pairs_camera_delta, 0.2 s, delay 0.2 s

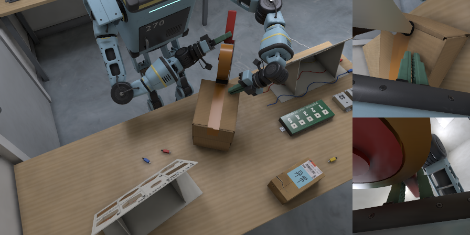R 219 -344 1177, 88 -41 -24, 17 -21 96, 22. L 241 -115 1220, -67 26 70, 71 48 51, 4. Base. Camera 1958, -5 -52 -85

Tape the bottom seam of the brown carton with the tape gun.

R: position x=+13 y=-28 z=+57 rotation rx=-8.7 ry=-1.7 rz=+1.2 grip=-22 | L: position x=+1 y=+5 z=+8 rotation rx=+0.2 ry=+0.4 rz=-0.4 grip=+4 | base forward=+0 left=+0 turn_left=+0.0
